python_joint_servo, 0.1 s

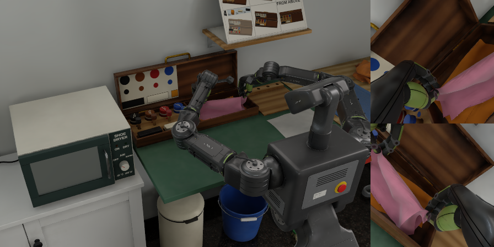R joints 99 31 -88 84 -114 65 -134, 634 -105 91, 13 2 -99, 97 21 13, 0, tips 16 45 122, 23 58 126, 6 51 123, -10 43 56, -22 42 51. L joints 89 23 -71 71 57 -70 35, 671 89 91, 13 -2 -99, -97 21 -13, 0, tips 16 -42 123, 24 -57 125, 6 -55 124, -10 -43 56, -22 -42 51. Torso joints 277. Base. Camera -753 804 1056, 76 -33 -57, -40 -92 0
right.servo_j([1.734, 0.544, -1.541, 1.465, -1.992, 1.127, -2.331])
right.gripper.move(0.000)
right.move_thumb(0.016, 0.045, 0.122)
right.move_index(0.023, 0.058, 0.126)
right.move_middle(0.006, 0.051, 0.123)
right.move_ring(-0.010, 0.043, 0.056)
right.move_little(-0.022, 0.042, 0.051)
left.servo_j([1.554, 0.395, -1.235, 1.244, 1.000, -1.230, 0.619])
left.gripper.move(0.000)
left.move_thumb(0.016, -0.042, 0.123)
left.move_index(0.024, -0.057, 0.125)
left.move_middle(0.006, -0.055, 0.124)
left.move_ring(-0.010, -0.043, 0.056)
left.move_little(-0.022, -0.042, 0.051)
torso.move(0.277)
base.move(0.000, 0.000, 0.000)

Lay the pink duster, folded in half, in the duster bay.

right.servo_j([1.724, 0.539, -1.544, 1.451, -2.008, 1.107, -2.332])
right.move_thumb(0.016, 0.053, 0.119)
right.move_index(0.022, 0.052, 0.123)
right.move_middle(0.006, 0.049, 0.122)
right.move_ring(-0.011, 0.043, 0.056)
left.servo_j([1.545, 0.392, -1.238, 1.232, 0.987, -1.209, 0.615])
left.move_thumb(0.017, -0.051, 0.119)
left.move_index(0.022, -0.050, 0.123)
left.move_middle(0.006, -0.052, 0.122)
left.move_little(-0.021, -0.042, 0.051)
